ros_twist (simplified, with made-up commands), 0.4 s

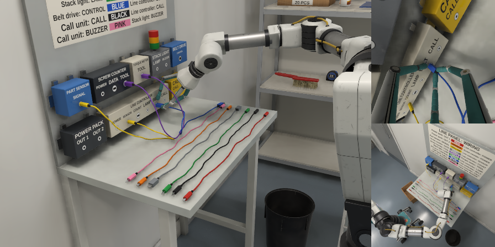R 814 -274 71, 71 8 -69, -70 -3 -72, 23, tips 0 -24 199, 9 12 198, -8 12 198. Base. Camera -56 759 584, 54 -73 -41, -81 -58 -4

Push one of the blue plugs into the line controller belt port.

twist: {linear: {x: -0.026, y: -0.002, z: -0.018}, angular: {x: 0.00, y: 0.00, z: 0.00}}
gripper: {position: 0.021}
thumb: {thumb_x: 0.000, thumb_y: 0.014, thumb_z: 0.000}
index: {index_x: 0.046, index_y: 0.023, index_z: 0.016}
middle: {middle_x: -0.045, middle_y: 0.018, middle_z: 0.016}
cmd_vel: {linear: {x: 0.000, y: 0.000}, angular: {z: 0.000}}
